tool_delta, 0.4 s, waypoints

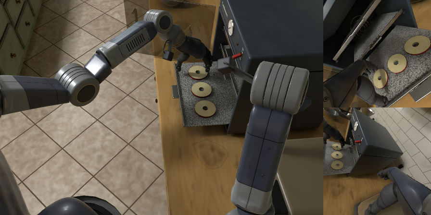R 228 527 388, 0 100 0, 65 0 76, 96, tips 15 -12 123, 21 106 124, 4 106 125, -13 107 122, -28 104 102. L 103 733 762, 2 99 14, -100 2 1, 83, tips 15 1 124, 21 -97 125, 5 -96 126, -12 -96 122, -28 -95 107. Camera 807, -1 78 62, 100 1 0

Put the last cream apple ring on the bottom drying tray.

R500499500500500500500 L512546428500500500501t500500500i500501501m499500499r500499500l500498500
